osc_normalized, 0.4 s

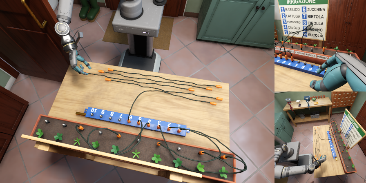R 548 -110 171, 10 67 -73, 99 -8 7, 12, tips 13 22 105, 13 57 106, 6 37 62. Base. Camera 930 255 892, -40 -12 -91, -21 98 -4

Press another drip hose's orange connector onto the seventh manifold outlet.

[-0.077, 0.118, -0.107, -0.454, 0.039, 0.014, 0.69, 0.000, 0.000, 0.000, 0.000, 0.000, 0.000, 0.000, 0.000, 0.000, 0.000, 0.000, 0.000]
